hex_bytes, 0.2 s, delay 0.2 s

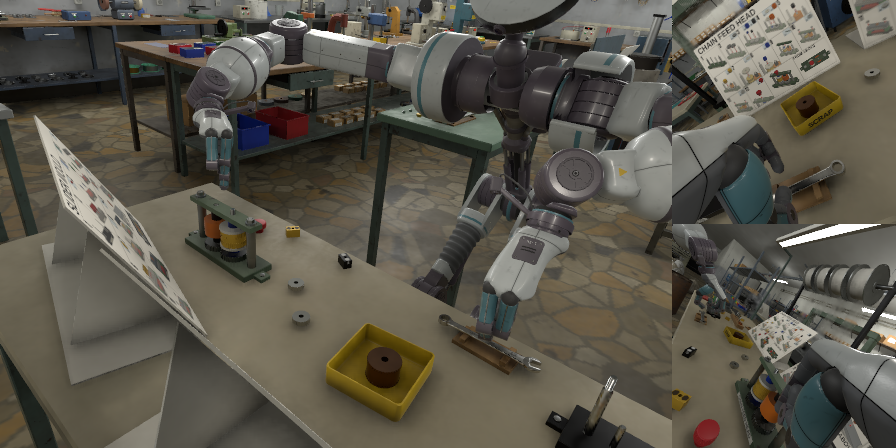R -218 391 899, 10 89 -44, 20 -45 -87, 0, tips 30 55 100, 26 60 154, 8 55 93. L 281 465 557, 1 100 3, 57 -3 82, 10, tips 24 -37 133, 26 -80 135, 8 -54 93. Base. Camera 514, 3 47 88, 100 -7 0

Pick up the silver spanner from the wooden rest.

800800800800800800FFF8008008008008008008008008008027FD7FA800800800EA1800800800800800800800800800800800800
